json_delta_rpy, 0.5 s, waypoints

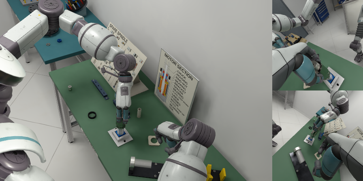R 639 -286 218, 0 1 -100, 4 100 1, 12, tips 24 35 133, 26 81 135, 9 55 93. L 590 -21 175, -1 -1 -100, 42 91 -1, 42, tips 22 -26 153, 34 -88 155, 8 -89 154. Base. Camera 162 -707 1143, 42 57 -70, 84 -54 7

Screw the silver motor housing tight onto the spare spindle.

{"right": {"position": {"x": -0.3, "y": 0.0, "z": 0.2}, "grip": 0.11, "thumb": {"thumb_x": -0.1, "thumb_y": -0.6, "thumb_z": -0.8}, "index": {"index_x": -0.2, "index_y": 0.9, "index_z": -0.1}, "middle": {"middle_x": 0.0, "middle_y": 0.3, "middle_z": -0.4}}, "left": {"position": {"x": 0.0, "y": -0.7, "z": 1.2}, "rotation": {"roll": 0.2, "pitch": 0.0, "yaw": 2.9}, "grip": 0.37, "thumb": {"thumb_x": 0.0, "thumb_y": 1.2, "thumb_z": 0.1}, "index": {"index_x": 0.0, "index_y": -1.0, "index_z": 0.0}, "middle": {"middle_x": 0.0, "middle_y": -1.0, "middle_z": 0.0}}, "base": {"forward": -0.1, "left": -0.2, "turn_left": 0.0}}
